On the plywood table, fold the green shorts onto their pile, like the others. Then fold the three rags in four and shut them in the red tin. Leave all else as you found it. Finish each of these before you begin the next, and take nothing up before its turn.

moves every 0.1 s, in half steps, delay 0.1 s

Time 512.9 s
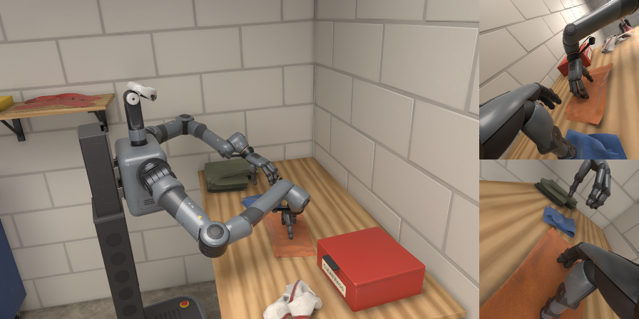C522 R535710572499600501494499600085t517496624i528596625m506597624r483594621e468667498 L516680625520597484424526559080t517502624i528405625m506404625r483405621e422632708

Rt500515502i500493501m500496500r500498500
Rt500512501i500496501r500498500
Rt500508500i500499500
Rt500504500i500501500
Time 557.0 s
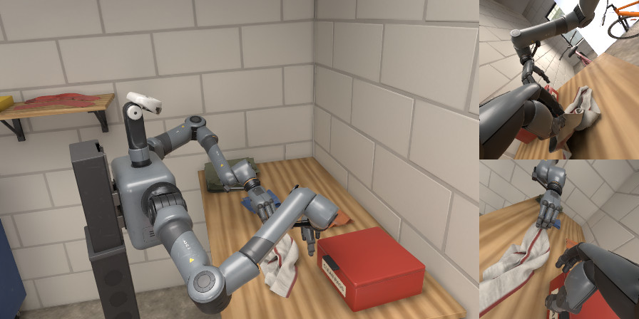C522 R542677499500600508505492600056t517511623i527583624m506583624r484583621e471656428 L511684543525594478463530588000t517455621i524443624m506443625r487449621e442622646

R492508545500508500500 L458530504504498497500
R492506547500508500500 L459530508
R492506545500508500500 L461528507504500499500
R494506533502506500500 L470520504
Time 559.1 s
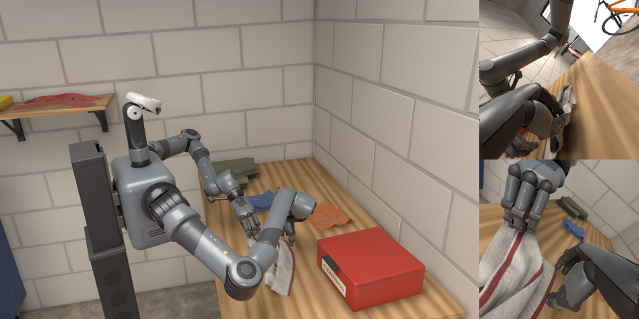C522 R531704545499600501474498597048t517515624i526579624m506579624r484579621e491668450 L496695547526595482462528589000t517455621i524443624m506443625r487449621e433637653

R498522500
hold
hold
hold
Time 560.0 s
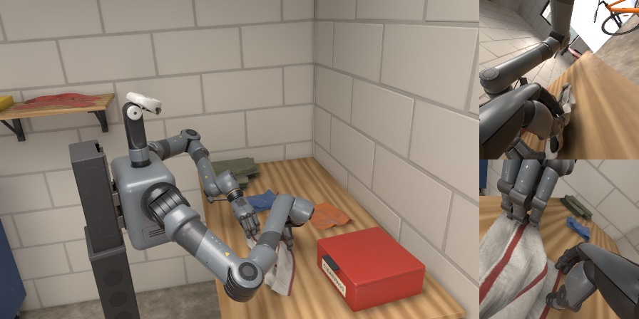C522 R529709548499600501474498597048t517515624i526579624m506579624r485579621e490670452 L496695546526595482463527589000t517455621i524443624m506443625r487449621e433636653

hold
hold
hold
Rt500504500i500497500m500497500r500497500
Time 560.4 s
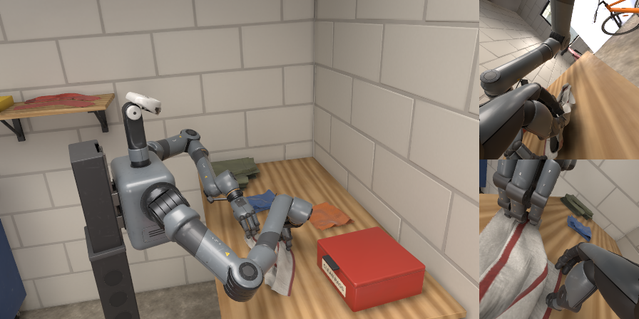C522 R529709549499600501474499597049t517514624i526579624m506579624r485579621e490670452 L496695546526595482463528589000t517455621i524443624m506443625r487449621e433636653

Rt500506500i500495500m500495500r500495500
hold
Ri500495500m500495500r500495500
R500506500502500502500t501505500i500496500m500495500r500495500
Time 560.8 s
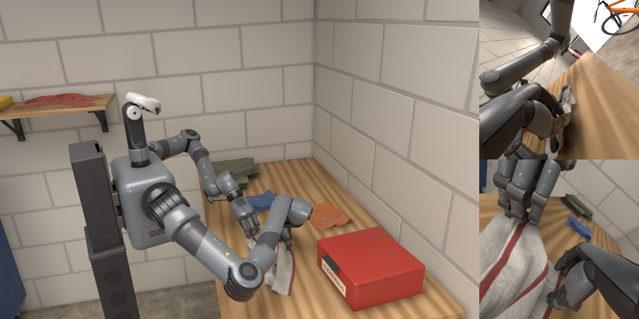C522 R529709548499600501474499597041t516516624i526574624m506574624r485574621e490670452 L496695546526595482463528589000t517455621i524443624m506443625r487449621e433636653

Ri500496500m500495500r500495500
Rt500505500i500496500m500495500r500495500
Rt500506500i500496500m500495500r500495500
Ri500496500m500495500r500495500
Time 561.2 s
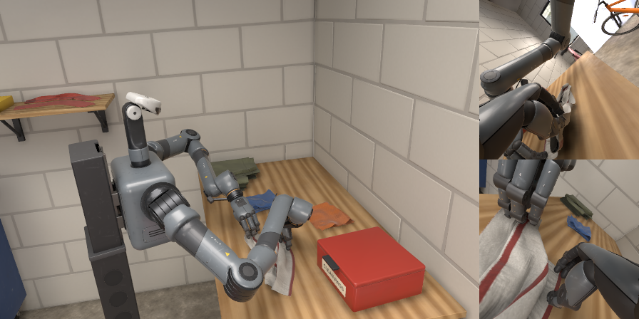C522 R529709548499600501474499597033t516519624i526569624m506567624r486568621e490670452 L496695546526595482463528589000t517455621i524443624m506443625r487449621e433636653

R500506500502500502500t501506500i500496500m500495500r500495500
Rt501507499i500496500m500495500r500495500
Rt501507499i500496500m500495500r500495500
R500506500504500501500t500507500i500496500m500495500r500495500
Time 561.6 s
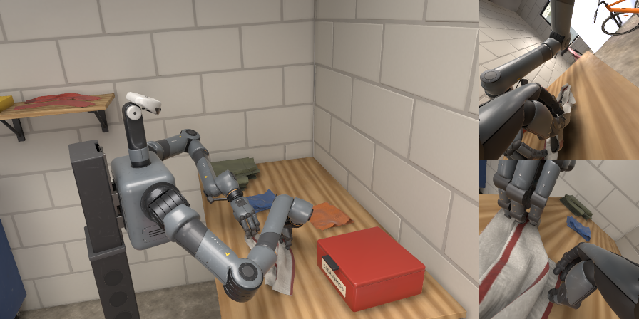C522 R529709548499600502474498597023t517524623i525564624m506561624r486562621e490670452 L496695546526595482463528589000t517455621i524443624m506443625r487449621e433636653

Ri500496500m500495500r500495500
Rt500505500i500496500m500495500r500495500
R498506498502498502500t500506500i500496500m500495500r500495500
Rt500507500i500495500m500495500r500495500
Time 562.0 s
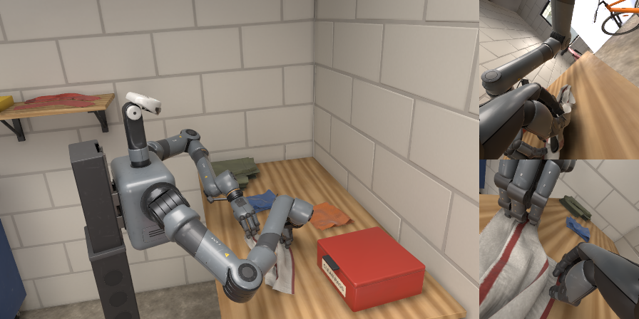C522 R529709549499600504474496596012t516529624i525559625m506555625r487556621e490671451 L496695546526595482463528589000t517455621i524443624m506443625r487449621e433636653

R500506500502500502500i500495500m500495500r500495500
R500506500t501507500i500495500m500495500r500495500
Rt501507500i500495500m500495500r500495500
Rt501507500i500495500
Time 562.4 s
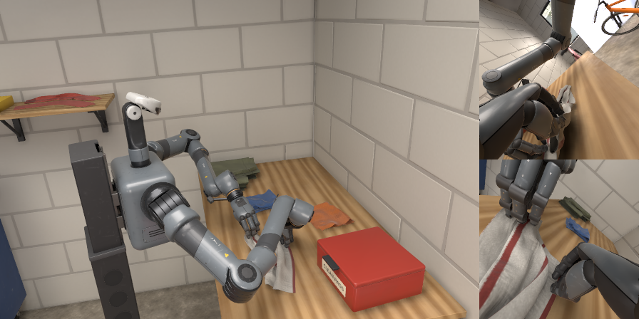C522 R529709549498600505474495596000t517536624i524554625m506549625r487550621e489671451 L496695546526595482463528589000t517455621i524443624m506443625r487449621e433636653

Rt500507500i500495500
Rt500507500i500495499r500499500
Rt500508499
Rt502518493i499490496m500495497
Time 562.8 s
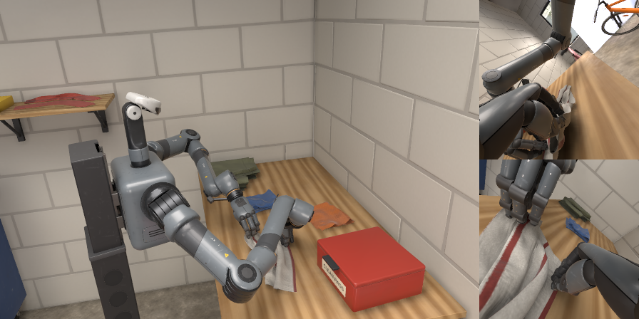C522 R529709549498600505474495596000t516539625i524550625m506548625r487548621e489671451 L496695546526595482463528589000t517455621i524443624m506443625r487449621e433636653

Rt505533484i498482491m500490494
Rt507542475i498475487m500487492
hold
hold
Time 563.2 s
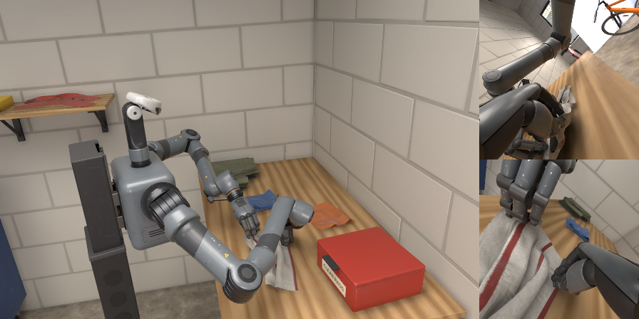C522 R529709549498600505474495596000t515545623i524550625m506548625r487548621e489671451 L496695546526595482463528589000t517455621i524443624m506443625r487449621e433636653

hold
R500490498t507536479i498476488m500489493
R500476498t505521489i499489494m500499497r499507501
R500462500t502494499i501508500m500512500r498518502
R498458500t502478501i502518501m500520500r498519500
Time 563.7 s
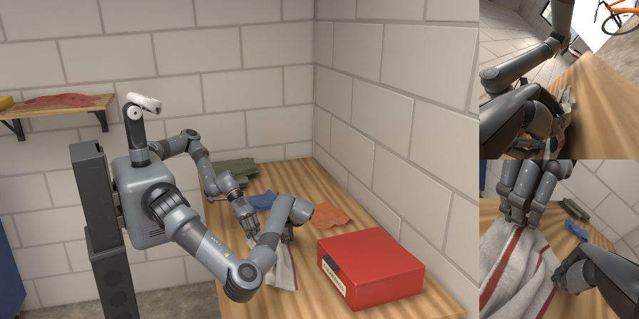C522 R529705548498600505474495596000t516545622i524552625m506552624r487555622e490669451 L496695546526595482463528589000t517455621i524443624m506443625r487449621e433636653

R500472500r499512499
R500490500t500484501i501513500m500512500r499508498
hold
Rr500503500
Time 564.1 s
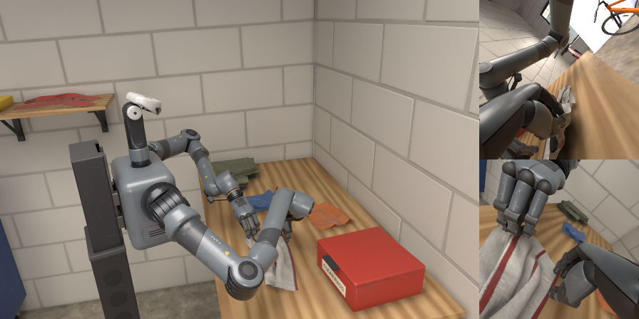C522 R529701548498600505474495596029t517524624i525569625m506570624r485569621e491668451 L496695546526595482463528589000t517455621i524443624m506443625r487449621e433636653

hold
R500498502500504500500t500497500i500503500m500502500r500502500
R503492506498518500500t500492500i501508500m500507500r499508500
R505484507496532499500t500489500i501511500m500510500r499511500
R507482507496538499500
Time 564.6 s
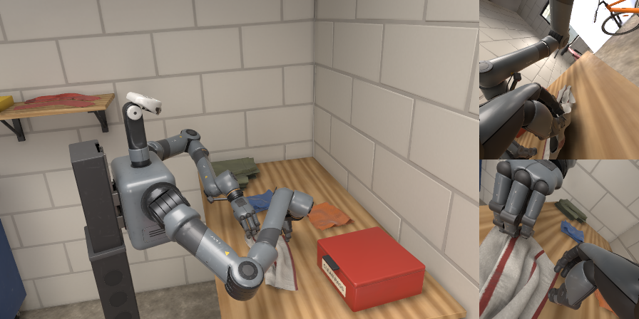C522 R529700549498600504482496598039t517519623i526574625m506574624r485575621e490668450 L496695546526595482463528589000t517455621i524443624m506443625r487449621e433636653

R505482509498538498500
R505482509498536500500
R507482509498536500500
R507482509496536499500
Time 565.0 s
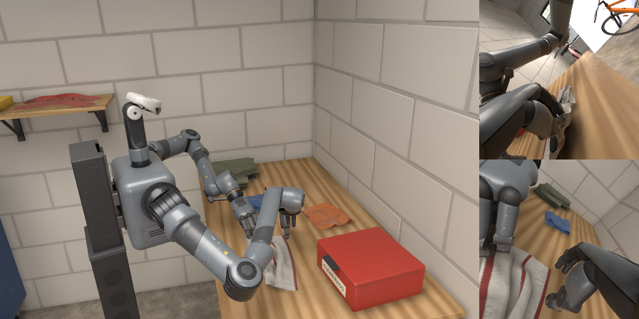C522 R531696551499600502511498599052t517513623i527581625m506581624r484581621e490667449 L496695546526595482463528589000t517455621i524443624m506443625r487449621e433636653

R505484507496536499500
R505486505498536500500
R503492506500536500500
R503494504500536500500
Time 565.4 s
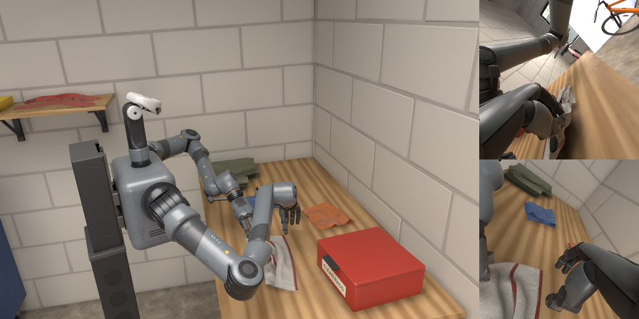C522 R532693552500600500537501593052t517513623i527581625m506581624r484581621e490668450 L496695546526595482463528589000t517455621i524443624m506443625r487449621e433636653

R503494504502534500500
R503494504500534500500
R503496504500534500500
R503494504500534500500
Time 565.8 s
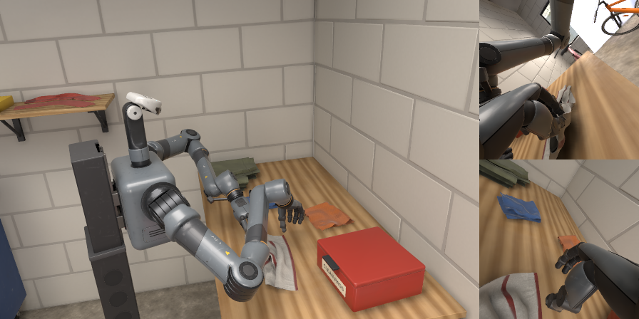C522 R533692553500600500560500580052t517513623i527581625m506581624r484581621e491670452 L496695546526595482463528589000t517455621i524443624m506443625r487449621e433636653

R503494504500530500500
R500496502500518500500
hold
hold
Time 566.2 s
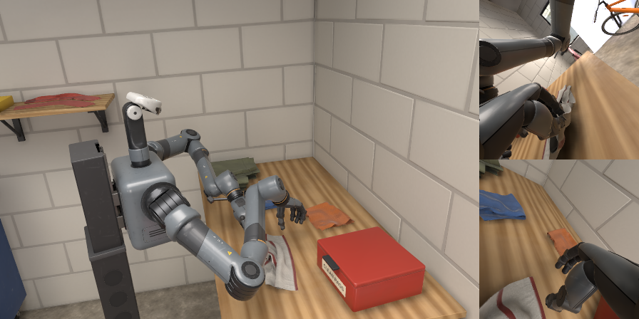C522 R533691554500600500573500568052t517513623i527581625m506581624r484581621e491671454 L496695547526595482463528589000t517455621i524443624m506443625r487449621e433636653

hold
hold
R500502500
R500502502
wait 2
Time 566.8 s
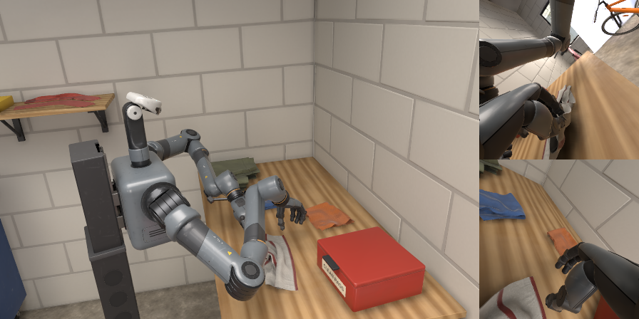C522 R533691554500600500573500568052t517513623i527581625m506581624r484581621e491671454 L496695546526595482463528589000t517455621i524443624m506443625r487449621e433636653

R501498478500508500500 L496506501
R500496454500516500500 L492510501498500502500
R497494444500518500500 L490510499499500504500
R497494444498518500500 L490510499499502504500
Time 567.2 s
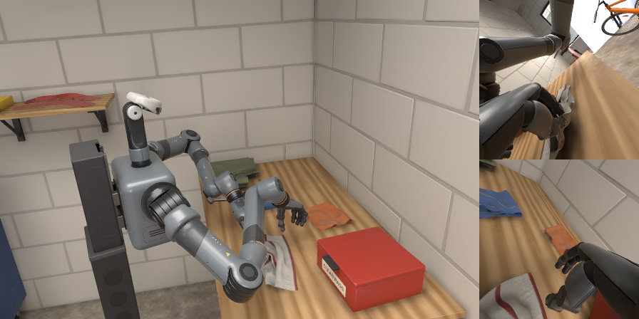C522 R533691548500600500578500563052t517513623i527581625m506581624r484581621e487670448 L495697547525595481462528588000t517455621i524443624m506443625r487449621e433637653

R497496436498522500500e470484454 L490512499499502504500
R496498428500526500500 L492510501499500504500
R496500422500528500500 L490508499499500504500
R494500426500526500500 L490508499499502504500
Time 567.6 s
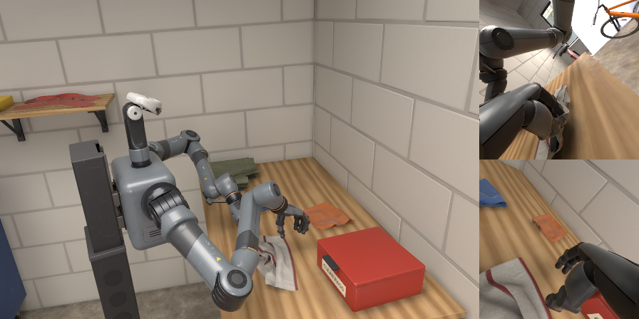C522 R532690533500600500588500548052t517513623i527581625m506581624r484581621e478668438 L493699547522595480462527588000t517455621i524443624m506443625r487449621e432638654

R496500454498516500500
R500500484498506500500
hold
hold
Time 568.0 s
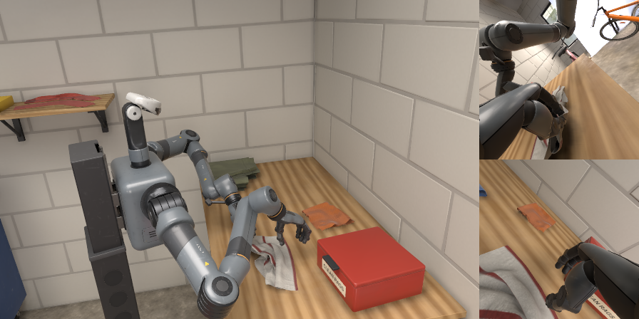C522 R532690525500600500592500539052t517513623i527581625m506581624r484581621e474667435 L492700547520596479462527589000t517455621i524443624m506443625r487449621e432637654

hold
hold
hold
L500500498
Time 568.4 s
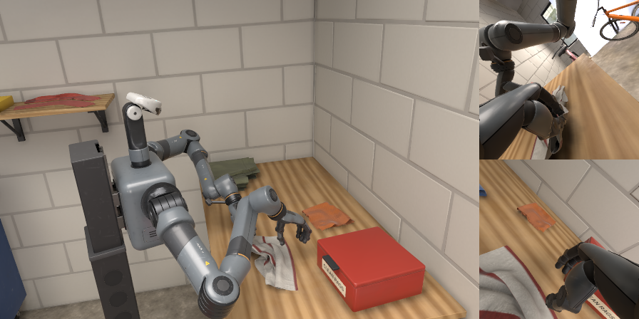C522 R532690525500600500592500539052t517513623i527581625m506581624r484581621e475667435 L492700547521596479462527589000t517455621i524443624m506443625r487449621e432637654

hold
hold
hold
R498502486500504500500t500499500i500501500m500501500r500501500 L498500502t505474486i499518492m500510495r500498501
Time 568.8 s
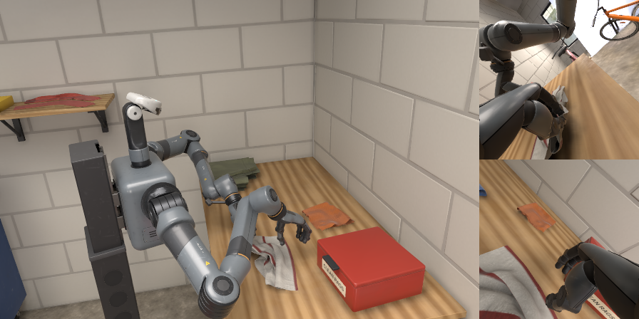C522 R532690525500600500592500539052t517513623i527581625m506581624r484581621e475667435 L492700546521596479462527589000t517455621i524443624m506443625r487449621e432637653

R496506472500510500500 Lt502496497i500501498m500496499r499486502
R495506466500512500500m500501500e468518490 L498498500t500524503i502482501m500482500r498476501
R497504466500512500500e456570520 Lt500534503i502477501m500477500r498474499
R497506466500512500500e447612554 Lt500534502i502476501m500480500r498483499
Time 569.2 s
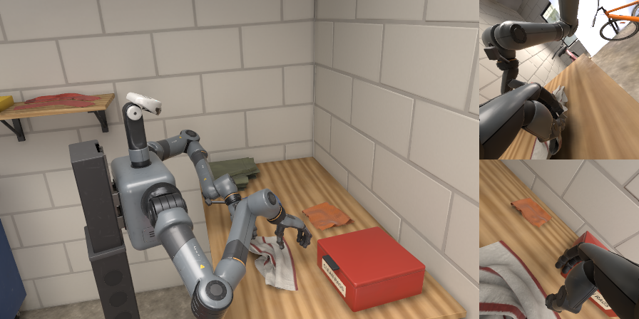C522 R531691519500600500595500532053t517512623i527582625m506582624r484582621e468673435 L492700546521596479462527589027t517472623i526429625m506429625r485427622e432637654

R495508466500512500500e443612570 L500500502t500517500i501488500m500489500r499491499
R495508466498512500500e447594572 L498498502i500496500
R495506466498512500500e450578575 L498496502
R493508463498514500500e442578597 L497486508498496502500
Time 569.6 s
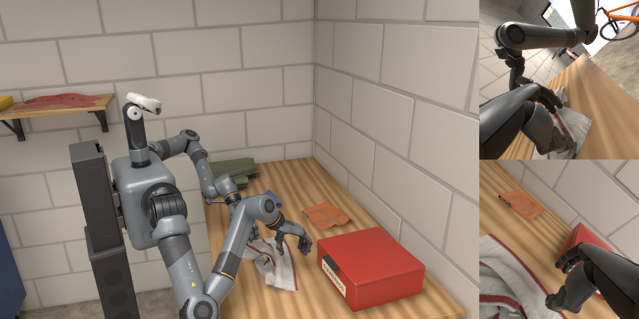C522 R530692511500600500597500524054t517512623i527582625m506582624r484582621e456694450 L492699547520596479462527589055t517489623i527418625m506418625r484418621e432637654

R488510457498518500500e435574618 L498474512499494504500
R486512455498520500500e438558621 L496468517499492504500t500499500
R486512459498518500500e450538608 L496470515499492504500
R491508475e473520566 L497482508
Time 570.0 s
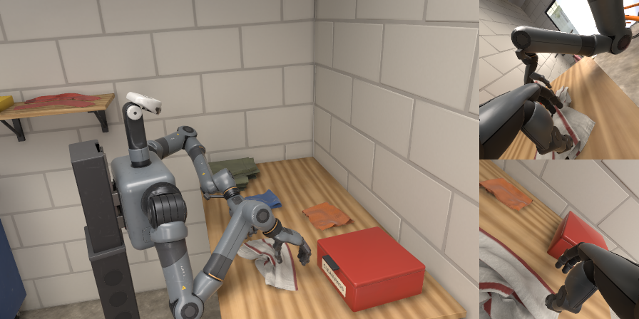C522 R528695502500600500599500510054t517512623i527582625m506582624r484582621e443706474 L491693550519596479457527586054t517489623i527418625m506418625r484418621e429632656

hold
L500500500
hold
hold
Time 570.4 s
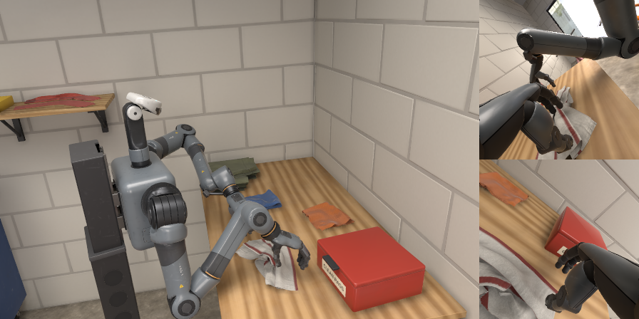C522 R527695501500600500600500509054t517512623i527582625m506582624r484582621e442707477 L491692550519596479456527586054t517488623i527418625m506418625r484418621e428631656

hold
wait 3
R497500496500504500500e496502513 L515496504503486504500
R497502492e489504522 L530494510503472506500
R497504492500504500500e487504524 L536494513505464507500
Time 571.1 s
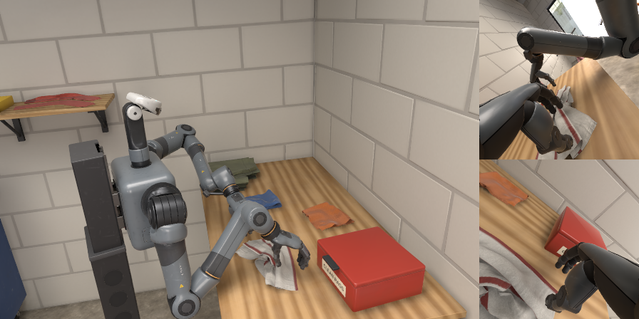C522 R527695501500600500600500508054t517512623i527582625m506582624r484582621e441708479 L493692551518597481450526583054t517488623i527418625m506418625r484418621e429634656

R497506490500506500500e487504522 L536494513505464507500
R497506490e487504522 L536492511505466507500
R496504488500504500500e489502522 L536492513505466507500
R497504490500504500500e489502522 L536494513507466507500
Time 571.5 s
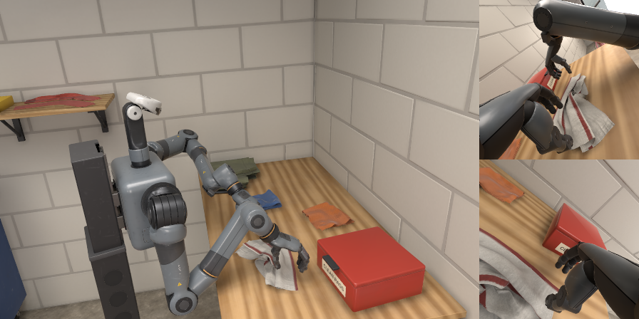C522 R526696499500600500600500505054t517512623i527582625m506582624r484582621e439708484 L501691554516598489429519568054t517488623i527418625m506418625r484418621e432637654

R495506491500506500500e489502522 L536496511507466507500
R495504493e491502519 L536502509503464510500
R497504492500502500500e492500517 L535508507501464510500
R497504494500502500500e494500517 L535512507501464510500
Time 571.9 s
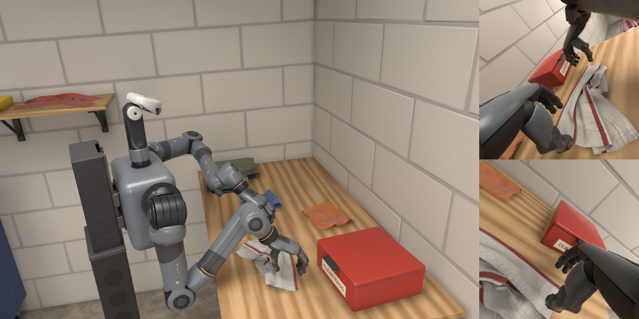C522 R525697497500600500600500502054t517512623i527582625m506582624r484582621e437708488 L508691557511599496412512547054t517488623i527418625m506418625r484418621e439639649

R497504496e494500517 L535512505501464508500
R497502496500502500500e494498517 L535512505501464508500
R497502496500504500500e492498517 L535512505501464510500
R497504494e492498517 L535512507501464510500
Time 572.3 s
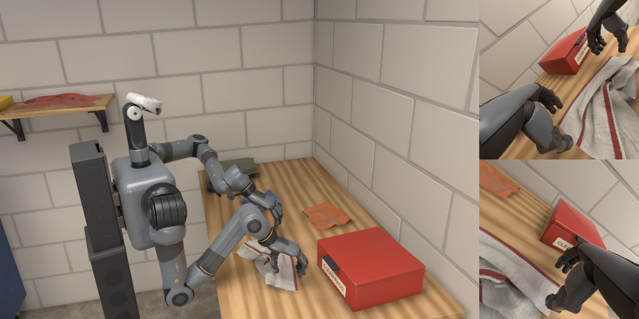C522 R525698496500600500600500500054t517512623i527582625m506582624r484582621e435708492 L516693558505600499402505522054t517488623i527418625m506418625r484418621e446641643

R497504494e494500517 L533512506501466508500
L521508503501478504500
R498500500500502500500
hold
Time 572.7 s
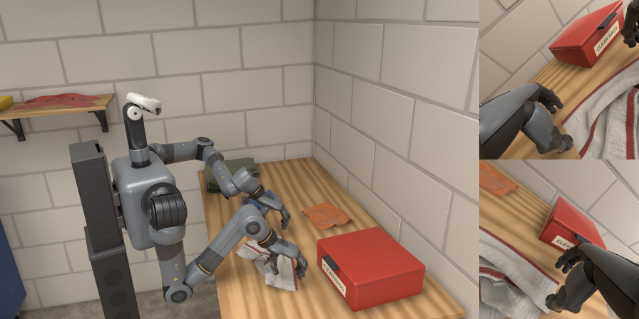C522 R525698495500600500600500499054t517512623i527582625m506582624r484582621e434708494 L521695559500600500400500501054t517488623i527418625m506418625r484418621e450642638

hold
hold
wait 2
R500500498 L500500502
hold
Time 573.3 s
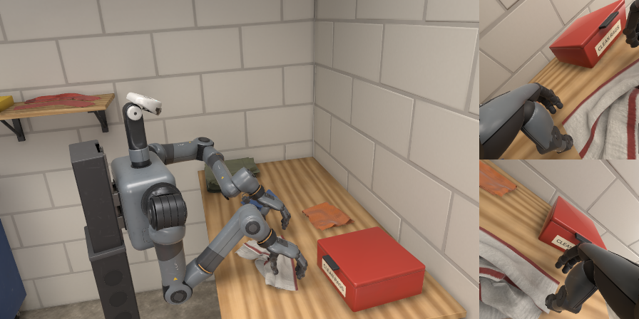C522 R524698495500600500600500498054t517512623i527582625m506582624r484582621e434708494 L521695559501600500400501502054t517488623i527418625m506418625r484418621e450642639

hold
hold
R501512496500498500500t500506500i500495500m500495500r500495500e489500479 L500516500500494500500t500498500r500502500
R501524494e476500459 L500532500500486500500t500491500i500504500m500502500
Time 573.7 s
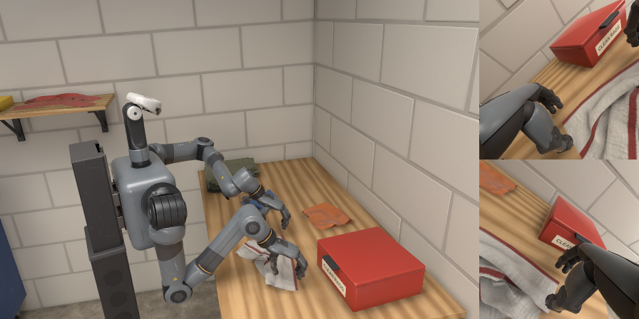C522 R524699494500600500600500499052t517513623i527581625m506581624r484581621e433708493 L521697559501600500400501500054t517488623i527418625m506418625r484419621e450643638

R501530492502496498500i500495500m500495500r500495500e471498449 L502538498500484498500t500498500i500502500
R501528492t501508499i500495499e471496449 L502536498500484498500t500493500i500504500m500503500r500501500
R499528492502496498500t500501500i500499500e473494449 L500538500500484498500t500502500i500501500
R499526494t500499500e476492453 L500536500498486498500
